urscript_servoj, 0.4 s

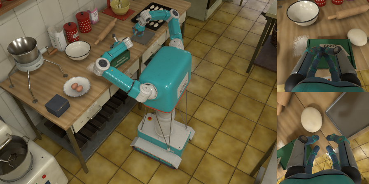R joints 80 81 -36 125 -87 99 63, 437 -297 138, 42 1 -91, -91 0 -42, 31, tips 0 -23 123, 22 0 124, 0 22 123, -23 0 123. L joints 119 37 -75 111 -115 83 45, 487 -22 166, 75 -19 -64, 27 -79 55, 0, tips 0 7 121, 7 0 123, 0 -6 123, -7 0 123. Torso joints 282. Base. Camera -468 1211 1446, 34 -56 -76, -87 -49 -3
servoj([1.4024, 1.4152, -0.6340, 2.1826, -1.5212, 1.7340, 1.1015]) # right
rq_move(192) # right
set_thumb([0.000, -0.023, 0.123]) # right
set_index([0.022, 0.000, 0.124]) # right
set_middle([0.000, 0.022, 0.123]) # right
set_ring([-0.023, 0.000, 0.123]) # right
servoj([2.0688, 0.6498, -1.3031, 1.9356, -1.9995, 1.4528, 0.7904]) # left
rq_move(255) # left
set_thumb([0.000, 0.007, 0.121]) # left
set_index([0.007, 0.000, 0.123]) # left
set_middle([0.000, -0.006, 0.123]) # left
set_ring([-0.007, 0.000, 0.123]) # left
set_torso([0.282])
set_base([0.000, 0.000, 0.0000])

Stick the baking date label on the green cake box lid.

servoj([1.4005, 1.4168, -0.6334, 2.1823, -1.5210, 1.7325, 1.0998]) # right
rq_move(191) # right
set_thumb([0.000, -0.022, 0.123]) # right
servoj([2.0553, 0.6188, -1.3287, 1.9288, -2.0260, 1.4632, 0.8129]) # left
set_thumb([0.000, 0.004, 0.119]) # left
set_index([0.001, 0.002, 0.120]) # left
set_middle([-0.002, 0.004, 0.117]) # left
set_ring([0.002, 0.000, 0.118]) # left
set_base([0.000, 0.000, -0.0002])
